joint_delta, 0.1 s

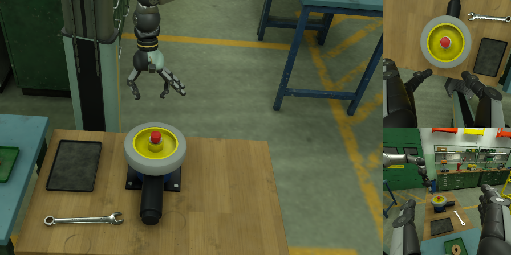R joints 49 48 -24 95 -65 42 139, 559 -124 552, 2 100 -7, 100 -1 8, 126, tips 0 -75 145, 23 74 147, 0 74 147, -23 74 147. L joints 98 85 -103 134 -83 -18 -112, 395 410 285, 23 13 -97, 33 -94 -5, 59, tips 0 39 145, 23 -100 131, 0 -38 146, -23 -102 129. Torso joints 892. Camera 1364 672 1108, -72 -9 -69, -21 97 9

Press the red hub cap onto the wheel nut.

done
